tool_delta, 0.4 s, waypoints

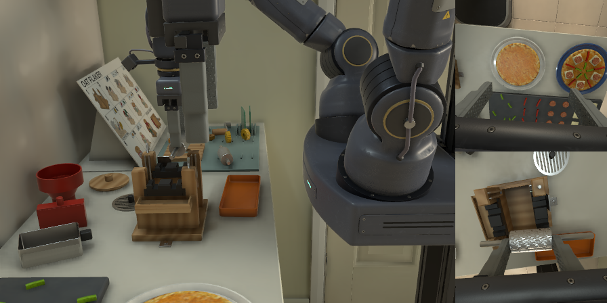R -105 281 875, 1 100 0, 12 -1 99, 59. L -30 124 460, 0 100 0, -4 0 -100, 110. Base. Camera 1304, -1 34 94, 100 4 0

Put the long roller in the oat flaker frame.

R506478529501500491491 L500500500 B500500500
